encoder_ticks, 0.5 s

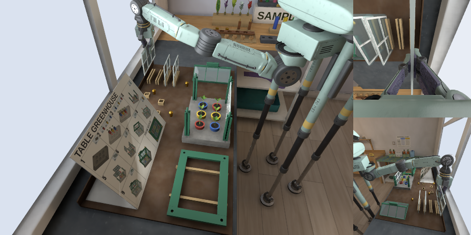R joints 22 108 89 33 -108 -101 62, 729 -468 184, -9 -15 -98, 86 -50 0, 3. Torso joints 618. Base. Camera 939 649 750, -22 -69 -69, -95 33 -2
2301,3275,3064,2422,814,903,2750,3,618,0,0,2048

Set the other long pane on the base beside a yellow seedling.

2160,3341,3028,2595,745,878,2692,0,618,0,0,2048
